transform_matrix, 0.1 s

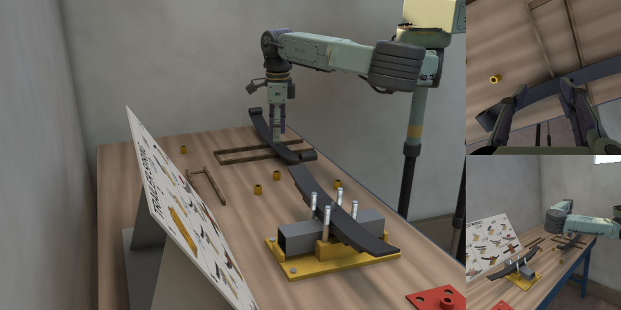R 595 -93 89, 1 0 -100, -37 -93 0, 59. Base. Camera 1019 1007 515, -24 -89 -39, -96 27 -3
matrix: 0.929 -0.370 0.005 0.595 -0.370 -0.929 -0.001 -0.093 0.005 -0.001 -1.000 0.089; gripper: 0.059
base: 0.000 0.000 0.000

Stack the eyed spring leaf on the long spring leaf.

matrix: 0.737 -0.676 0.005 0.587 -0.676 -0.737 -0.003 -0.113 0.005 -0.001 -1.000 0.088
